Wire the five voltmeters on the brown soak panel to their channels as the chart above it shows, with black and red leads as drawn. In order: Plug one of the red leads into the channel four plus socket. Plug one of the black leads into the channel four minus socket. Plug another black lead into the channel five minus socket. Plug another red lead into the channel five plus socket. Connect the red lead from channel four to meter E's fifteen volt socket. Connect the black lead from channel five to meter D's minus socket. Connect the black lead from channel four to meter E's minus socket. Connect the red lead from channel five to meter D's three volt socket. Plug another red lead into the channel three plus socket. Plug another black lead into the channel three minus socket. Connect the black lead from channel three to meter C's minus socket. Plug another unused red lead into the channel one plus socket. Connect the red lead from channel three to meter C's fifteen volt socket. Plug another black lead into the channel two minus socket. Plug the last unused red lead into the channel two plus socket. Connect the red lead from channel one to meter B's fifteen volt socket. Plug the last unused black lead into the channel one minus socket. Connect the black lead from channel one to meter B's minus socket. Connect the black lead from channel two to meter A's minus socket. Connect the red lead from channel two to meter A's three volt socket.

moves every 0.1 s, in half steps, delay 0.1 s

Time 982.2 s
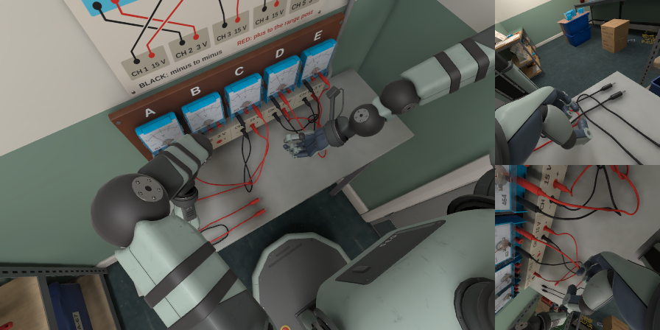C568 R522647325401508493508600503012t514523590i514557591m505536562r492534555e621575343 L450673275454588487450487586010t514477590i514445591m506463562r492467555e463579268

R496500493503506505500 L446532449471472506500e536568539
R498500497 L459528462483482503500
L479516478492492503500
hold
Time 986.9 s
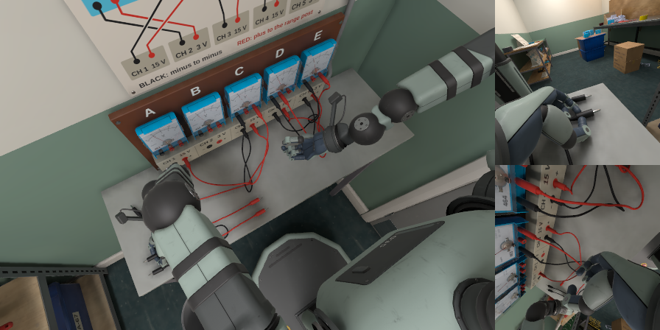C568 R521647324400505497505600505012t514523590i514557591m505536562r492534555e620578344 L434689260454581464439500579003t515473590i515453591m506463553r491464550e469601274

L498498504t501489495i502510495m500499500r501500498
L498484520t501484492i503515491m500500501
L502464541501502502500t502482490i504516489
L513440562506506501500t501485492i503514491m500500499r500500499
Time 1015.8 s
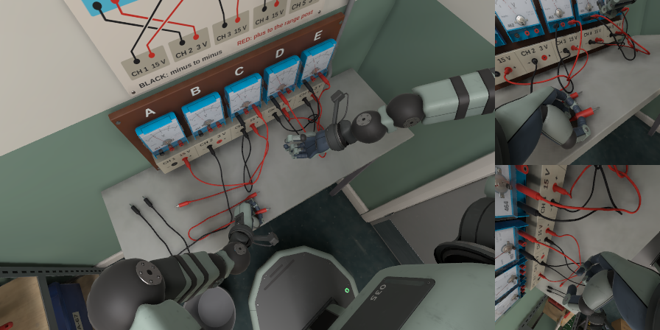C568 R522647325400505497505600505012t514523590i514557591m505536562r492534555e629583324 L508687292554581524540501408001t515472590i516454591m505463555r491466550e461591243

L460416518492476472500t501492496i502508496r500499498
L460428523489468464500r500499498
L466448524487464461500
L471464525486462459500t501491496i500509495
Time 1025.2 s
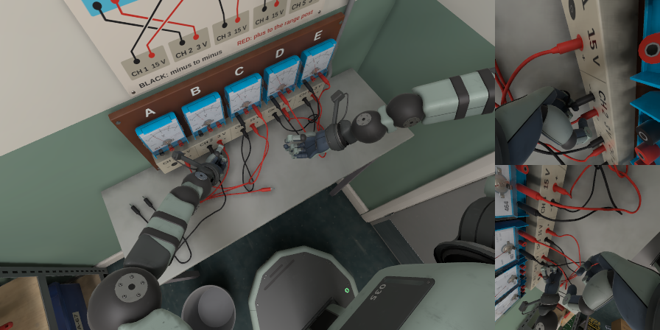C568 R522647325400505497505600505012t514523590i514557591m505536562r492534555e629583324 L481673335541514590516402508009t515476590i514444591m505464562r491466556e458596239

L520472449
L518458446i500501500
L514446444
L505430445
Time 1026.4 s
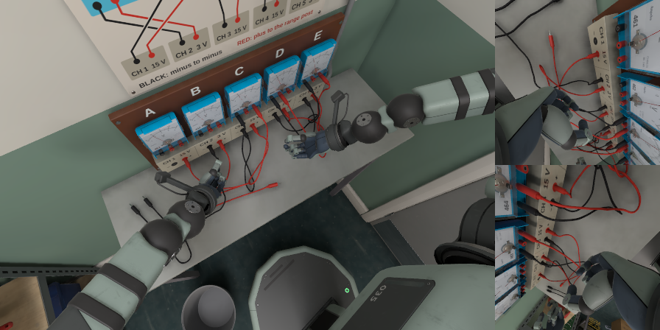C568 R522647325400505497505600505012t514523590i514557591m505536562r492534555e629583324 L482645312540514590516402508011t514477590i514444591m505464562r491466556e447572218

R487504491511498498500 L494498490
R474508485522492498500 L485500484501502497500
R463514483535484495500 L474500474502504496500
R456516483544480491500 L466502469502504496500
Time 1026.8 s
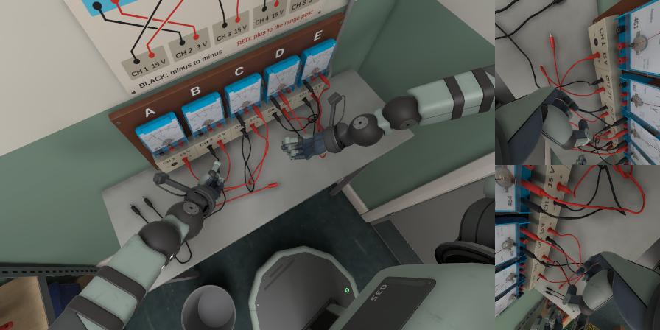C568 R520648324400507495506599512012t514523590i514557591m505536562r492534555e625582326 L481645311541514590515402508011t514477590i514444591m505464562r491466556e446572216

R455516481550476492500 L464500466502504496500
R457516480551474491500 L467500466502506496500
R458518482551474491500 L469500465502506496500
R458516482550474492500e425508512 L469500465502506496500
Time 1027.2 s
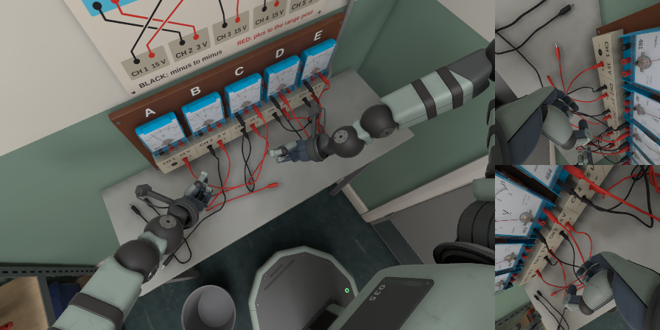C568 R511652320403517482507589546012t514523590i514557591m505536562r492534555e609579331 L474646305544511589513401506011t514477590i514444591m505464562r491466556e443574208

R455518481548474493500 L467500466502506496500
R455518481548472493500 L467500466502506496500
R451518479548472493500 L467502466502506496500
R450520477548472493500 L467502466502506496500
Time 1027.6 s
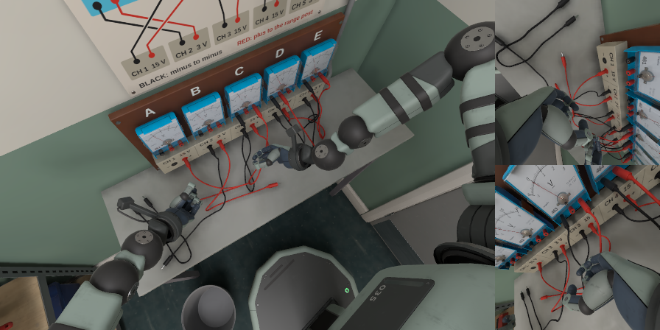C568 R501657316409530471499567574012t514523590i514557591m505536562r492534555e593580333 L467646298548509587510401504011t514477590i514444591m505464562r491466556e441575199

R447524476548472493500 L468500468502506496500
R445526476550474492500 L468500468502506496500
R438528473550476492500 L474500474
R430532468550476490500 L483500480502502499500
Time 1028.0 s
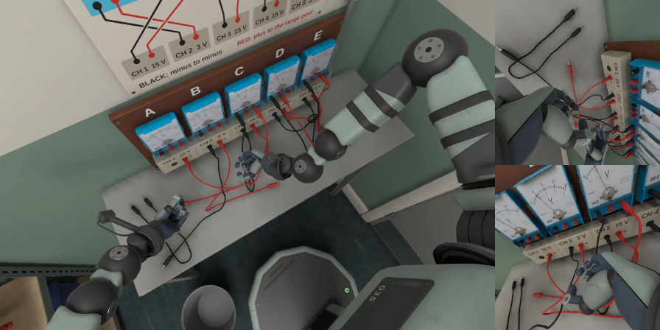C568 R490662312418546467484537591012t514523590i514557591m505536562r492534555e576582332 L460647291552506585507400502011t514477590i514444591m505464562r491466556e440576192

R423536464547480485500 L493500488502502499500
R419540461543484478500
R415544463535488473500
R419546466527490469500
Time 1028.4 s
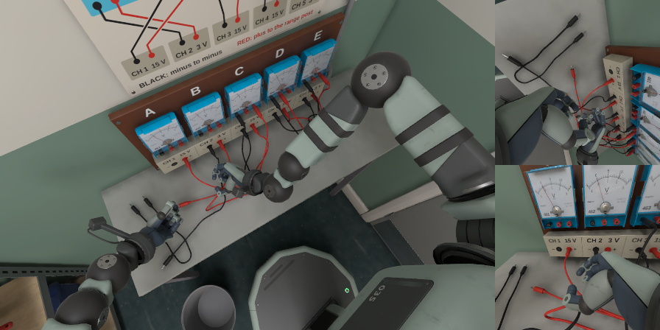C568 R474671305429565474471507596012t514523590i514557591m505536562r492534555e554586323 L457647288554505584507400501011t514477590i514444591m505464562r491466556e440577189

R437542471516494473500
R457536480507498481500e457540454
R479520489504500491500e478526476
R496506498
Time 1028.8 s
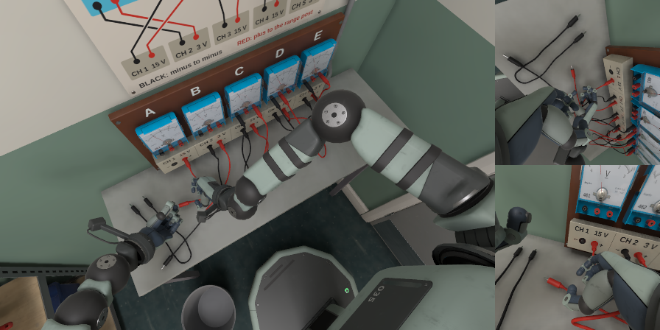C568 R460680299444580480467500594012t514523590i514557591m505536562r492534555e539595311 L457647288554505584507400501011t514477590i514444591m505464562r491466556e440577189

hold
L503498501
hold
hold
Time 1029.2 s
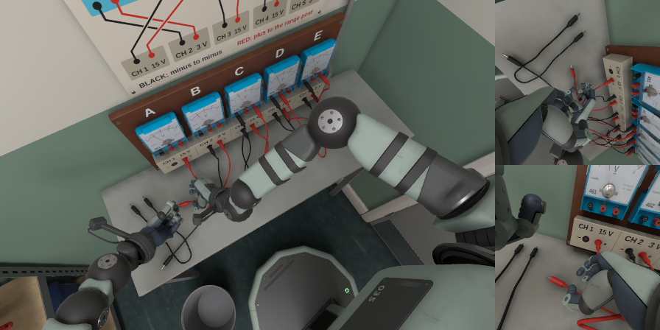C568 R459681298445581481467500594012t514523590i514557591m505536562r492534555e538596310 L457647288554505584507400501011t514477590i514444591m505464562r491466556e440577189

R503498501 L503498501
L506498501
R504498502
hold
hold
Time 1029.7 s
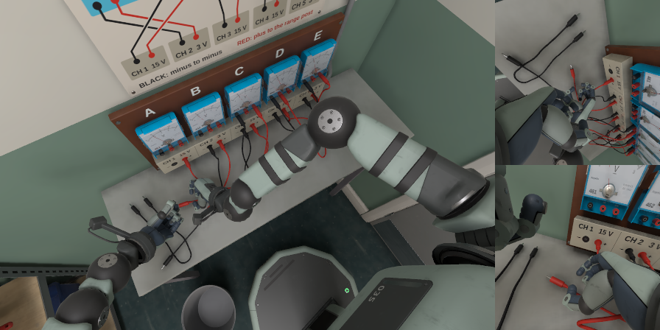C568 R459681299445581481467500594012t514523590i514557591m505536562r492534555e539596310 L458647289554505584507400501011t514477590i514444591m505464562r491466556e440577190

hold
R481518496
R461538491503498501500
R466542491
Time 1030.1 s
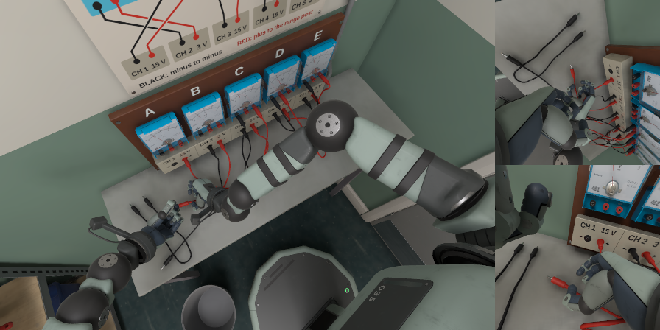C568 R456684298445581481467500594012t514523590i514557591m505536562r492534555e538597309 L458647289554505584507400501011t514477590i514444591m505464562r491466556e440577190

R482532495
R494522499 L503498501
R502514499
R504506500
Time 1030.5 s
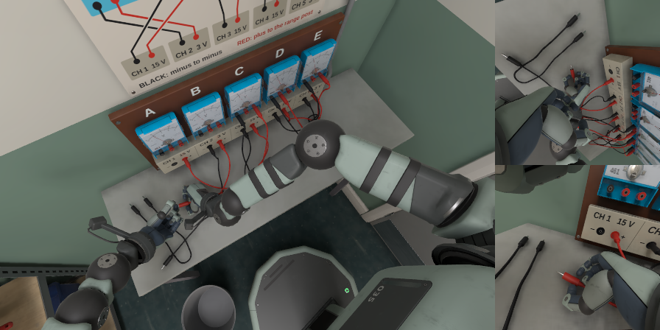C568 R452690297445581481466499594012t514523590i514557591m505536562r492534555e534604304 L457647289554505584507400501011t514477590i514444591m505464562r491466556e440577190

hold
Rt500500501
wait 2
R503504498
R504502495t500501500i500499500
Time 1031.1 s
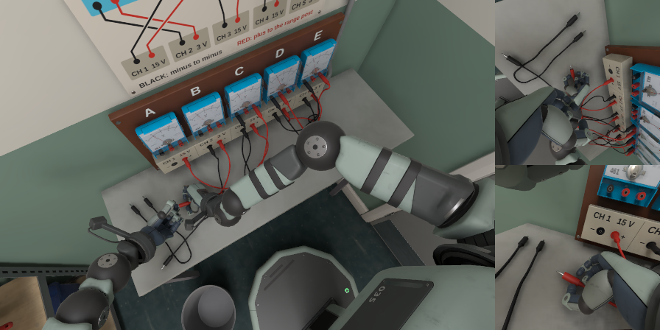C568 R452690297445581481466498594011t515523590i514557591m505536562r492534555e534604303 L457647289554505584507400501011t514477590i514444591m505464562r491466556e440577190

Rt500504500i501495500
R504502495
Ri501495500
Ri500495500
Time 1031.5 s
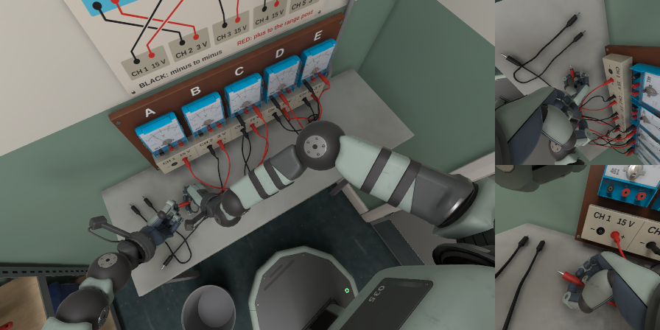C568 R452690297445581481466498594007t515526590i515553591m505536562r492534556e534604303 L457647289554505584507400501011t514477590i514444591m505464562r491466556e440577190

Rt499502500i500495500
Ri500495500
Rt500499500i500499500
Rt500502499i501496498m500500499r500500499
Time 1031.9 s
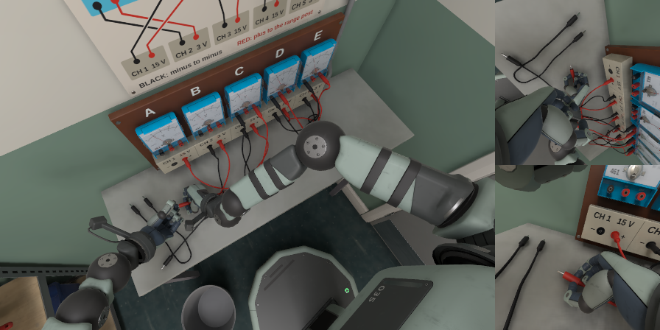C568 R452690297445581481466498594003t515527590i515549592m505536562r492534556e534604303 L457647289554505584507400501011t514477590i514444591m505464562r491466556e440577190

Rt500506498i501493497m500500497r500500497
Rt500507497i501493496
Rm500500497
Ri501494497m500500497r500500498
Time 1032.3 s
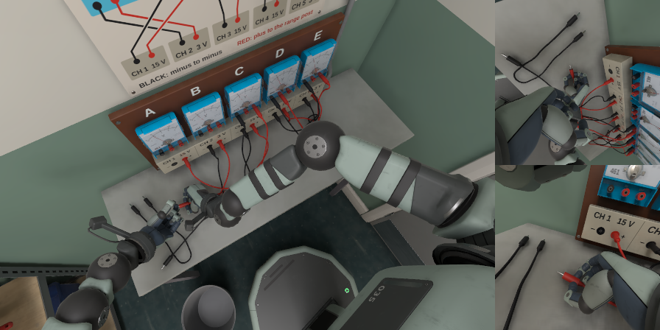C568 R452690297445581481466498594002t515527590i515547592m505536560r492534553e534604303 L457647289554505584507400501011t514477590i514444591m505464562r491466556e440577190

R503502498r500500498
Rm500500497r500500498
R505498497t501508497i502492496r500500498
R511480488t502514494i503487492m500500498r500500498
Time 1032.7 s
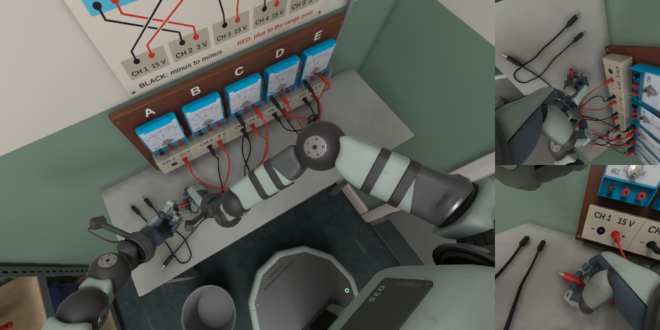C568 R452690297445581481466498594002t515528590i515547592m505537557r491534551e534604303 L457647289554505584507400501011t514477590i514444591m505464562r491466556e440577190

R522456482497504502500t502517491i503484489m500501498r500500498
R539428487487516506500t502513494i502488493r500501498
R553414497475528509500t501510495i502490494m500501498r500501498
R555418515468536513500t501512494i502488493
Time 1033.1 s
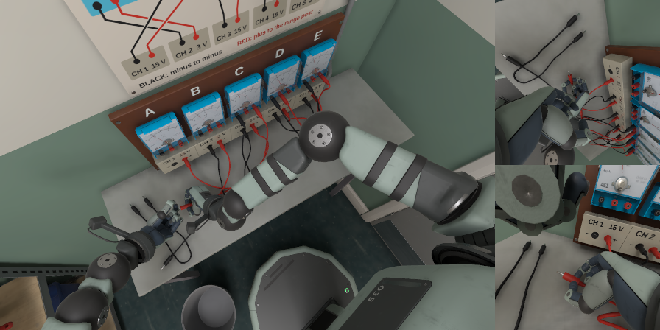C568 R456683294443580481470502595001t515528590i515547591m505537554r491534549e536600307 L457647289554505584507400501011t514477590i514444591m505464562r491466556e440577190

R549432528466542514500t502514493i503487492r500501499
R543448534464544513500t502515491i503485490r500501499
R540456537464544513500t503517490i503484489
R541462538464542513500t502515492i503486491
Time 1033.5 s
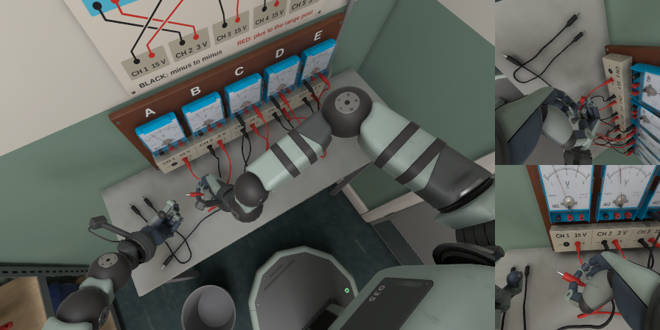C568 R466668299430569481497524597002t514528590i516547592m505538553r491536547e546597317 L458647289554505584507400501011t514477590i514444591m505464562r491466556e440577190

R539468539464542513500t501511495i502490494e544510529
R538472542464544513500t501508497i501492496
R535474544464544513500t501508496
R532476544464542513500
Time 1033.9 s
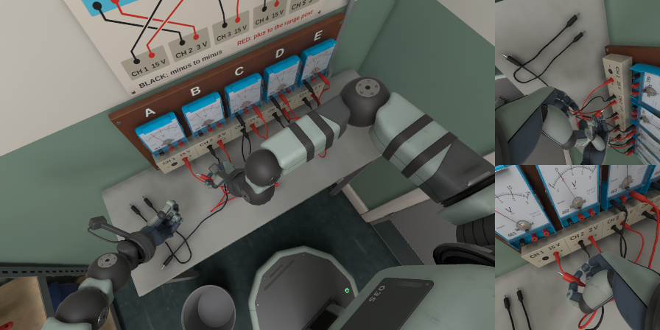C568 R473661307419557488522550584002t514528590i515547592m505538553r491536547e555599323 L457647289554505584507400501011t514477590i514444591m505464562r491466556e440577190

R532478546464542513500e541492519
R533480548464542513500e543480523
R532482551464542513500e544488517
R531488556464542513500
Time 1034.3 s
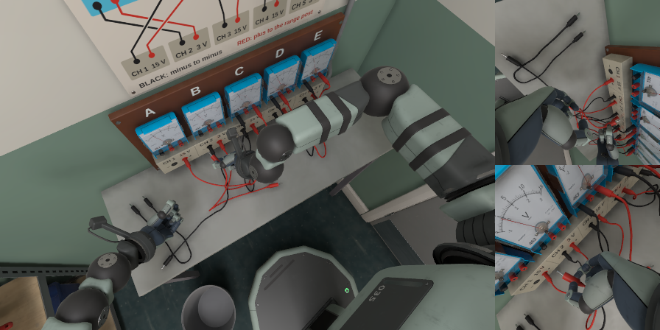C568 R479656318412547501539572558002t514528590i515547592m505538553r491536547e564597328 L457647289554505584507400501011t514477590i514444591m505464562r491466556e440577190

R527494561465540512500
R520502554476528510500
R511508540487516506500
R506508520
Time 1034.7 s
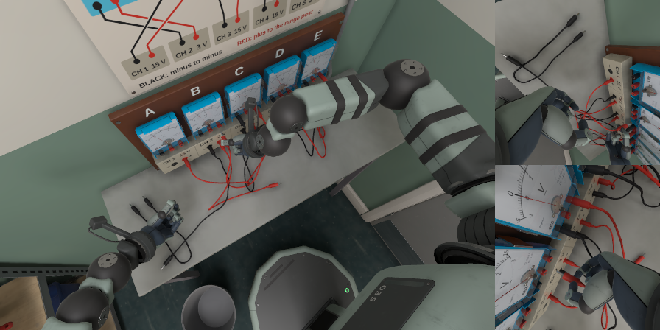C568 R484655330410541515544586528002t514528590i515547592m505538553r491536547e574597331 L458647289554505584507400501011t514477590i514444591m505464562r491466556e440577190

R502502506
R503498501500500500500
hold
hold
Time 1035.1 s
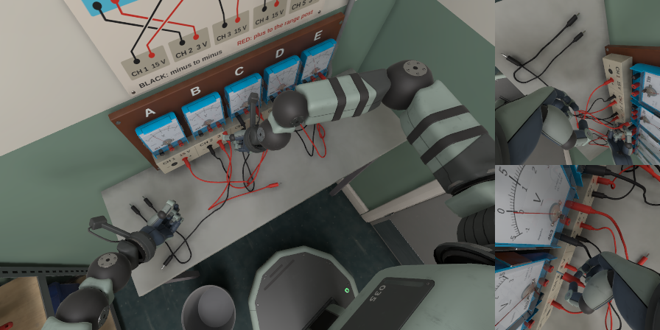C568 R484656333410540517544587525002t514528590i515547592m505538553r491536547e575598332 L457647289554505584507400501011t514477590i514444591m505464562r491466556e440577190

hold
R502500499
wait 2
R497502502496496498500
R493506504492494495500
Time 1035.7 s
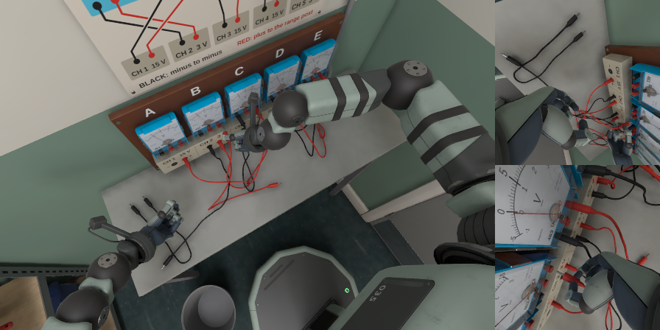C568 R484656333410541516544587525002t514528590i515547592m505538553r491536547e575598332 L457647289554505584507400501011t514477590i514444591m505464562r491466556e440577190

R493506504
R497502502497498499500
hold
hold
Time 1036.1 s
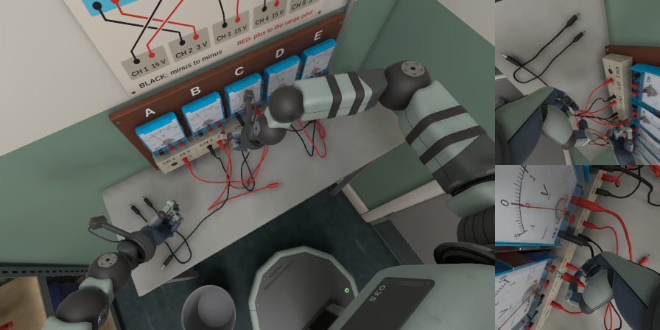C568 R483657334411543513545586523002t514528590i515547592m505538553r491536547e574598331 L457647289554505584507400501011t514477590i514444591m505464562r491466556e440577190

hold
hold
R502500499
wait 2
R503500501
R501500502
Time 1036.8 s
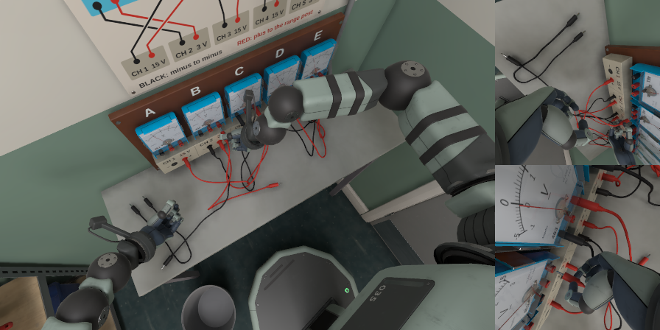C568 R483657334411543513545587523002t514528590i515547592m505538553r491536547e574598331 L457647289554505584507400501011t514477590i514444591m505464562r491466556e440577190

R499500506
R497498507501498497500
R500496507503500493500
R501494509504502495500t501509496i502491495
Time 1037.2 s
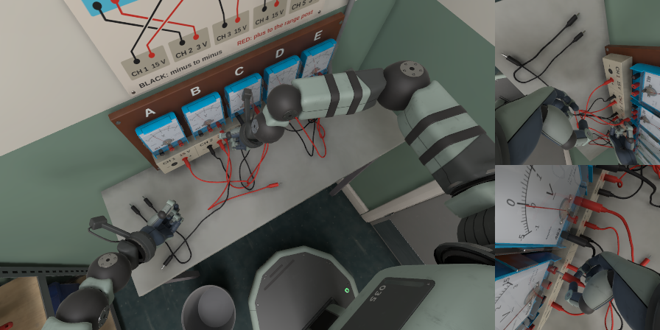C568 R482658335411544512546586523002t514528590i515547592m505538553r491536547e573598331 L458647289554505584507400501011t514477590i514444591m505464562r491466556e440577190

R500492512500504507500t502511495i502489494
R502492511495504515500t502513494i502488493
R504492510496502512500t503514493i502486491
Rt503516491i502484489
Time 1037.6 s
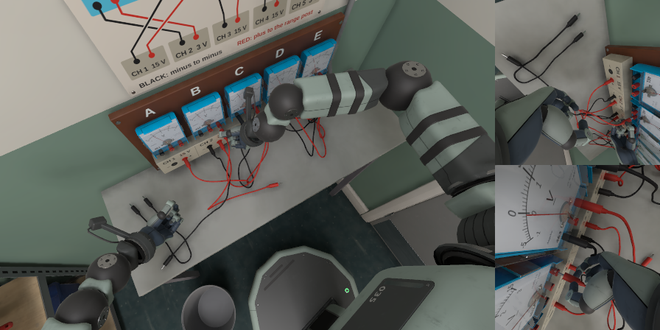C568 R482657336410541514543588521001t513529590i517547592m505538553r491536547e574598331 L457647289554505584507400501011t514477590i514444591m505464562r491466556e440577190

Rt504517490i503483488
Rt504518490
hold
R501494509499500506500
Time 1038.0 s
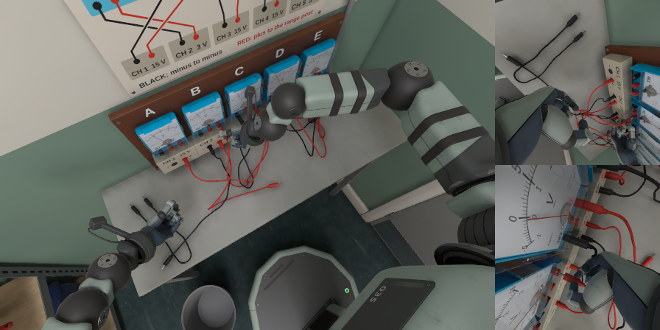C568 R482657336409540513542588521001t513529590i515547592m505538553r491536547e576598332 L457647289554505584507400501011t514477590i514444591m505464562r491466556e440577190

R498492515495502510500
R497490521499502506500
R497490521508502490500
R495490522513502480500
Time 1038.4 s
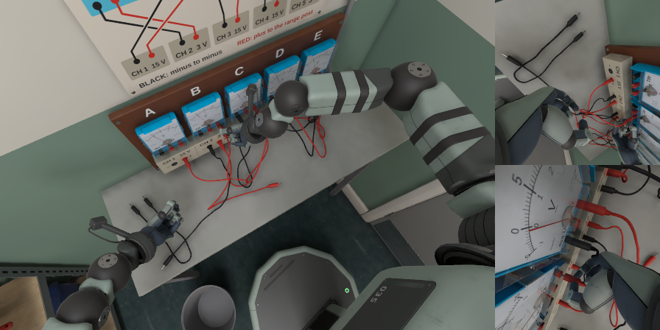C568 R482656338408538513540590519001t513529590i515547592m505538553r491536547e577599332 L458647289554505584507400501011t514477590i514444591m505464562r491466556e440577190

R494490525516502476500
R494490528510500489500
R495492527500500507500
R498492523495500515500
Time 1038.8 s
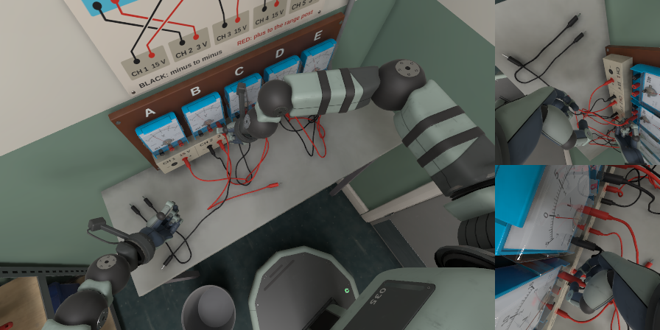C568 R481656339413547516550583525001t513529590i515547592m505538553r491536547e569595330 L457647288554505584507400501011t514477590i514444591m505464562r491466556e440577190

R498492523496500509500
hold
hold
R498492520e500502500 L499502503501500502500
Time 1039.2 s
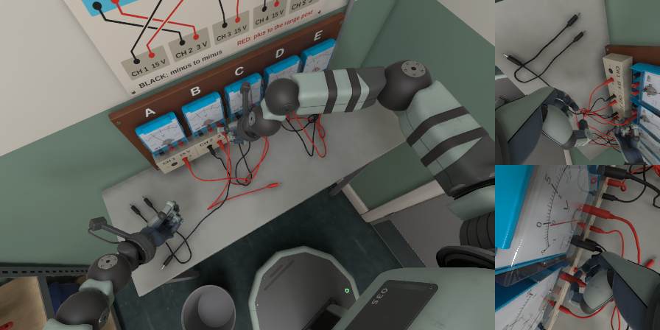C568 R481656339411543515546586522001t512529590i515547592m505538553r491536547e572597331 L458647288554505584507400501011t514477590i514444591m505464562r491466556e440577190

R500494512t505515492i504485490m500500501r500500501e503508501 L497506502504500510500
R502496503t504507496i502493495m500499504r500499504e503504501 L492512503510498520500
R504498500t503498500i500503499m500500505 L486516504517496534500
R507498496t502496501i499506500m500499507r500498506 L484522501521494544500
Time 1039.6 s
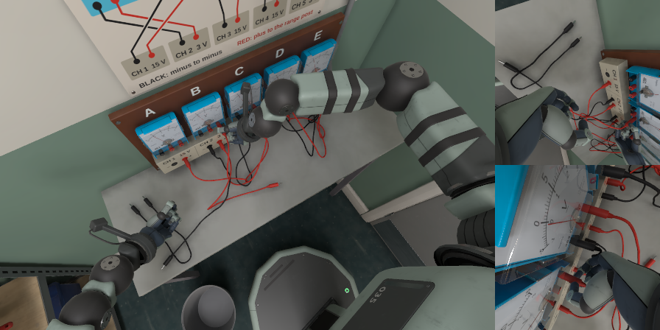C568 R481656339411543516545587522001t513529590i516548592m505537555r491535549e572598331 L456648289553505585516401496011t514477590i514444591m505464562r491466556e440578190

R510496496t502496501i499507500m500499506r500499506 L483522499523492547500
R512494497i499506500m500500502r500499504 L485522498522490550500
R519492497t500499500m500500502 L485522498518488550500
R528488492 L484522501515484550500
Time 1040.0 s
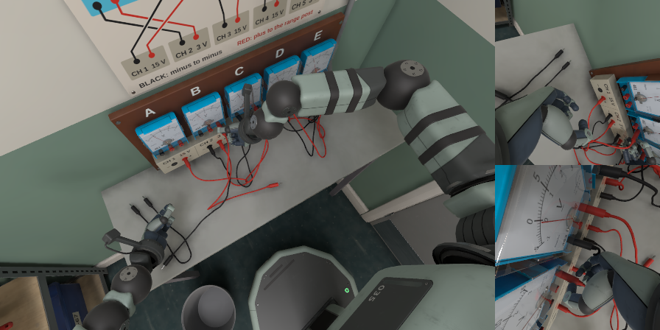C568 R482656338411542516545587522009t515525591i514555591m505537561r492534555e573597331 L451654289545509589550415484011t514477590i514444591m505464562r491466556e439582189

R530486481 L487522501512480549500
R527484469t499498500i499502500 L486524500508476550500
R527476457i500501500 L481526500501472547500e498544539
R527466452t500498500 L479528501494468544500e502546548
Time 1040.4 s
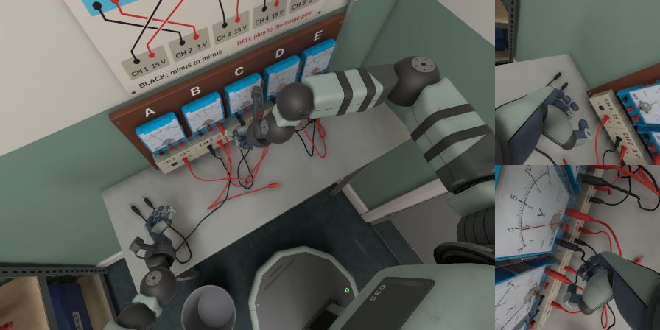C568 R487653333411542515545587522010t514524591i514557591m505536562r492534555e577596332 L447659290527516595578439488011t514477590i514444591m505464562r491466556e439589192

R520466457i500499500e496466500 L482526502487464536500
R513472464498498504500e499460503 L487524501481462531500
R509480466495496510500 L488518503480468524500
R509486466492496514500 L490514504478474518500
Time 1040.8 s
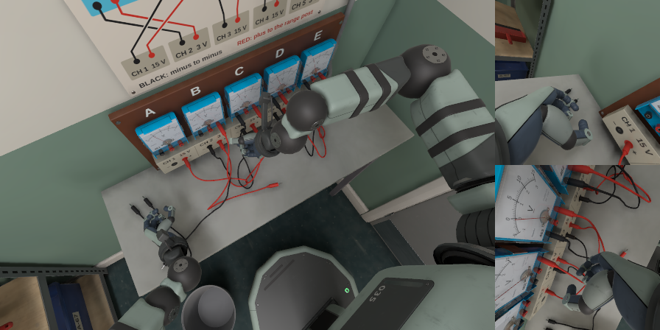C568 R491647325410540514543588522011t514523591i514557591m505536562r492534555e577590333 L442665290497529596591460514011t514477590i514444591m505464562r491466556e440596202

R509492466492494517500e529506508 L492512503480478513500
R506494468490494518500 L491510501480480510500
R503498472490494518500 L490508499481482507500
R503500475490494518500 L491508501480482506500
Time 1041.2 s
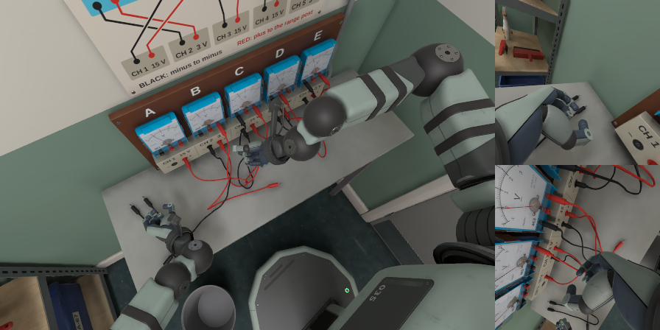C568 R492645318405530509531594517011t514523591i514556591m505536562r492534555e583590334 L440668291480541589590472534011t514477590i514444591m505464562r491466556e442607202

R504504476490494518500 L490508504479482504500
R502504477490494518500 L492508505476482503500
R502504477492494517500 L490510506469478500500
R503504479492494514500 L486514509464476499500
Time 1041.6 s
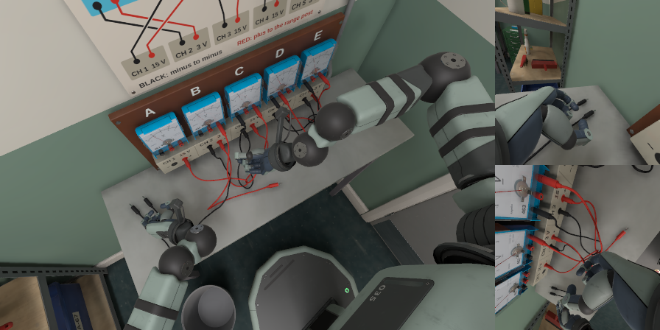C568 R492645313402518503518598511011t514523591i514556591m505536562r492534555e591596334 L437671291467555577585482549011t514477590i514444591m505464562r491466556e448626201

R503504482492494514500 L482520509457474496500
R503504482492494514500 L480522510455476493500
R502504485494496513500 L485526510464482492500
R503504489496498509500 L488524507477488493500
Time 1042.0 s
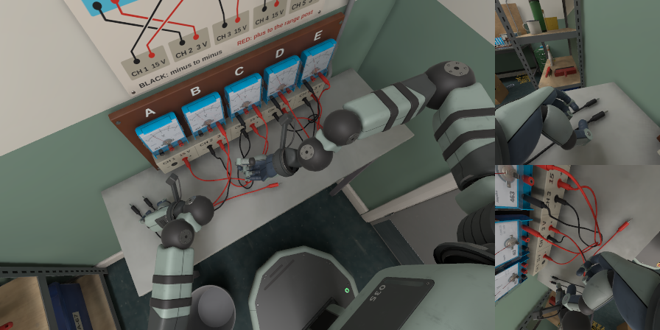C568 R492646309400508499508599506011t514523591i514556591m505536562r492534555e596601333 L433677292460577550574496567011t514477590i514444591m505464562r491466556e462640212

L490512504489492497500
hold
R500498496
hold
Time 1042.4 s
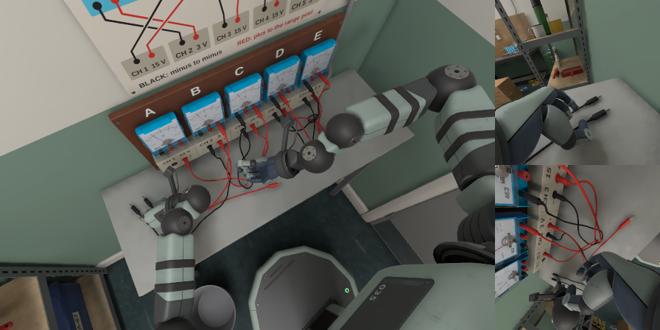C568 R492647308400505498505600505011t514523591i514556591m505536562r492534555e599603333 L432680293459581542571500570011t514477590i514444591m505464562r491466556e465640218

L502500499
hold
hold
R500498496
hold
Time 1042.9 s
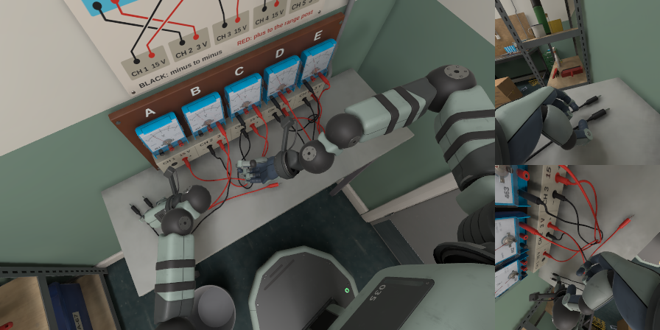C568 R492647308400505498505600505011t514523591i514556591m505536562r492534555e598603333 L432680293459581542571500570011t514477590i514444591m505464562r491466556e465640218

R500500496 L501498497
hold
hold
L475520513500498500500
